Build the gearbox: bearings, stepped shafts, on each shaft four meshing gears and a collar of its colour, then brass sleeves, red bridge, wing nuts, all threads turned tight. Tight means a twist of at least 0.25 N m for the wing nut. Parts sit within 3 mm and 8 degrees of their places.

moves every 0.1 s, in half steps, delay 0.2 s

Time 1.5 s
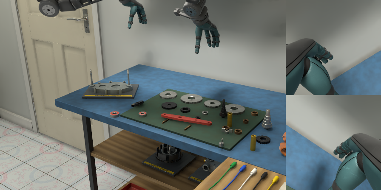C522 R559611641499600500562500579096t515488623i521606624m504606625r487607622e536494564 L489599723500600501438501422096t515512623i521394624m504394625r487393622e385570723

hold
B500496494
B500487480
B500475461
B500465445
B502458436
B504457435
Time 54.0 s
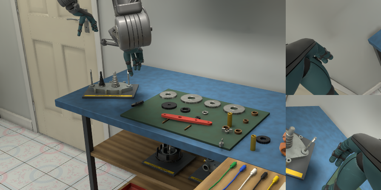C522 R487633640508600503535494593049t515515624i524579625m507579625r490540566e491565530 L420616765500600501430501429096t515512623i521394624m504394625r487393622e361488747

R605528423500516504500
R604528422500516504500
R604528424499516503500e544446472
R602528425497514504500
R602528425498514505500
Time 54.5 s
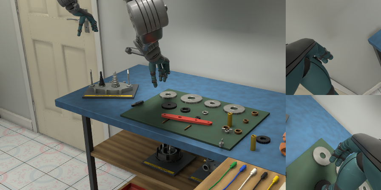C522 R513640621504600501548497588049t515515624i524579625m507579625r490540566e502551519 L420616765500600501430501429096t515512623i521394624m504394625r487393622e361488747

R598532427500516504500
R590538433500516504500
R559548456499510503500
R528548480500506500500
R503534496
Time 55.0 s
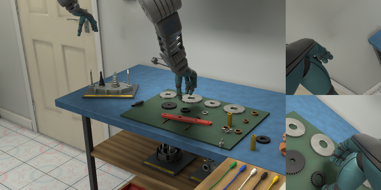C522 R537648603500600500559500581049t515515624i524579625m507579625r490540566e510541515 L420616765500600501430501429096t515512623i521394624m504394625r487393622e361488747

R499514498
hold
hold
hold
R491514513499500503500
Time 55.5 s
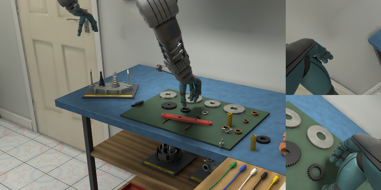C522 R539654601500600500560500580049t515515624i524579625m507579625r490540566e508544517 L420616765500600501430501429096t515512623i521394624m504394625r487393622e361488747

R483528526
R482536526
R487532515
R495530504
R499526503
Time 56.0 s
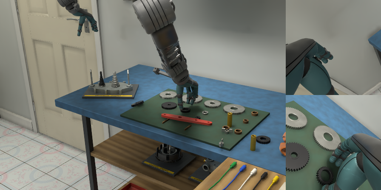C522 R536659605499600500560501580049t515515624i524579625m507579625r490540566e507549520 L420616765500600501430501429096t515512623i521394624m504394625r487393622e361488747

R499518503
hold
hold
hold
Rt500505500i500495500m500495500
hold
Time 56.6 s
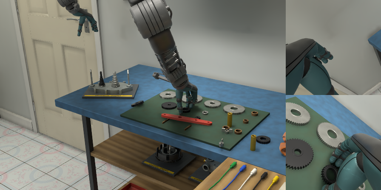C522 R535663606499600500560500580048t515515624i524578625m507578625r490540566e504553522 L420616765500600501430501429096t515512623i521394624m504394625r487393622e361488747

hold
Rt500504500i500495500m500495500
Rm500495500
hold
Rt500503500i500494499m500495500
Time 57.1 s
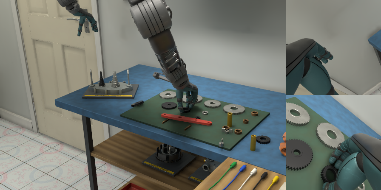C522 R536663606500600501560500580039t515520624i524576626m507572625r490540566e504553522 L420616765500600501430501429096t515512623i521394624m504394625r487393622e361488747

Rt500499500m499500500
Ri499494500m500501500
R496504495i500496500
Ri500496500
Ri500495500
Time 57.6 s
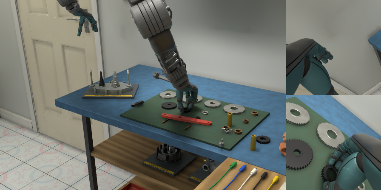C522 R536663606499600500560500580034t515521624i524570625m506570625r490540566e504553522 L420616765500600501430501429096t515512623i521394624m504394625r487393622e361488747

hold
Ri499494500
Ri499493499
Ri499492499
Ri500494499
Rt500510499i499493498m500496499r500500499
Rt501520496i498489496m499491497r500500497
Rt502526493i498485495m499488496
Ri498484495r500500497
Ri498483495m500489496r500500497
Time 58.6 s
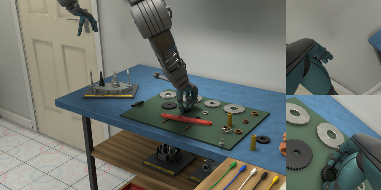C522 R536663606499600501560500580031t515522624i524568626m506569625r490540565e504553522 L420616765500600501430501429096t515512623i521394624m504394625r487393622e361488747

hold
Rr500500497
Rr500501497
R496498495
R496472495
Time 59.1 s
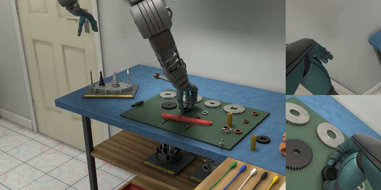C522 R536663606500600501560500580029t515523624i525567625m506568625r490540560e504553522 L420616765500600501430501429096t515512623i521394624m504394625r487393622e361488747

R492440502500498500500t503524493m500489496r500501498
R472416524500492500500t502517496i498489497m500493498e531450476
R437416545500486500500t500506499i499496500m500496500
R410430567500482500500t500505499i499496500m500496500r500501499
R416456560501486502500t498491505i501504503m500501503r500498510
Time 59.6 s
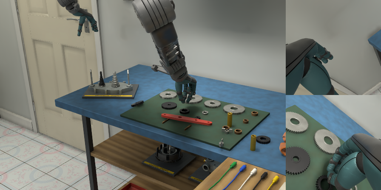C522 R533653607499600500559500581000t517542619i522553622m506558621r490542557e507547519 L420616765500600501430501429096t515512623i521394624m504394625r487393622e361488747

R453480536t499492505i502503503m500501504
R488496508500498500500t499495504i501501502m500500503
Rt500502502i501497501m500497501
Rt500505500i500495500m500495500
R500500500t500502500i500498500m501500500
